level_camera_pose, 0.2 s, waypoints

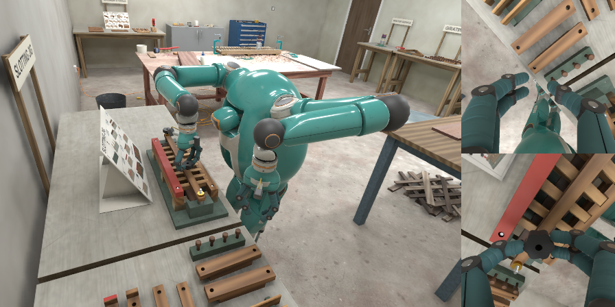R -113 562 845, 0 100 2, 46 -1 89, 31, tips 0 -25 129, 12 23 131, -12 23 131. L 109 509 564, 0 100 0, -96 0 27, 25, tips 0 22 146, 12 -21 147, -12 -21 146. Base. Camera 721, 4 51 86, 100 -8 0
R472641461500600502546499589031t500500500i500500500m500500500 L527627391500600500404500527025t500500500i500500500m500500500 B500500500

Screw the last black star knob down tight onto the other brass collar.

R478642450499600501540500592017t500509497i500492497m500492497 L527627391500600500404500529025t500499499
